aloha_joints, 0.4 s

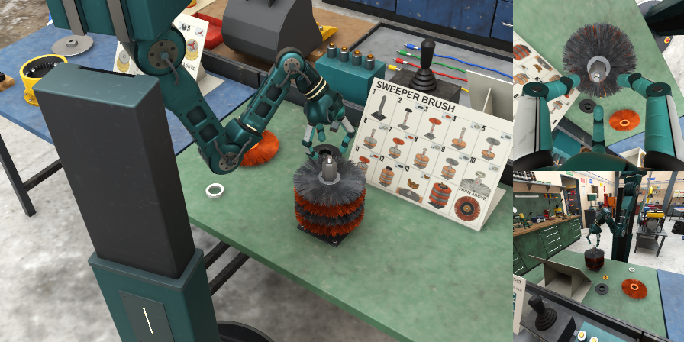R joints 41 12 127 -32 -103 -151, 310 -287 271, -1 -7 -100, -4 100 -7, 64, tips 0 -41 152, 35 20 152, -35 20 152. Torso joints 836. Base. Camera -794 -607 1217, 68 32 -66, 36 -93 -7
[0.716, 0.211, 2.208, -0.553, -1.805, -2.641, 0.44, 0.000, -0.041, 0.152, 0.035, 0.020, 0.152, -0.035, 0.020, 0.152, 0.836, 0.000, 0.000, 0.000]

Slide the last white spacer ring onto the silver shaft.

[0.423, 0.085, 2.266, -0.669, -1.765, -2.629, 0.44, 0.000, -0.041, 0.152, 0.035, 0.021, 0.152, -0.035, 0.020, 0.152, 0.836, 0.000, 0.000, 0.000]
